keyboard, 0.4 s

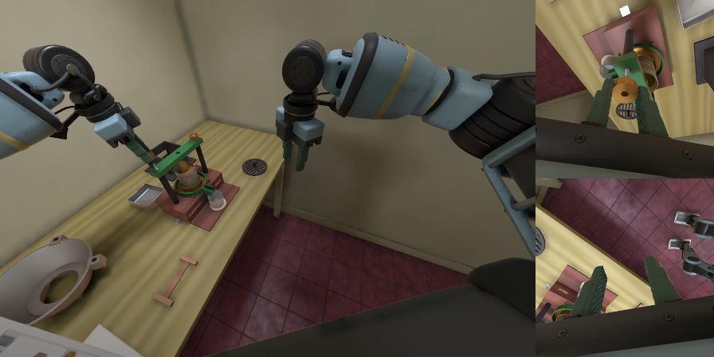R 66 290 358, 0 100 0, 49 0 -87, 46. L -323 289 381, 19 97 12, -53 0 85, 28. Base. Head -12 45. Camera 570, 0 71 71, 100 0 0

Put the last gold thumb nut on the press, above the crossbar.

L> f3 q7 x8
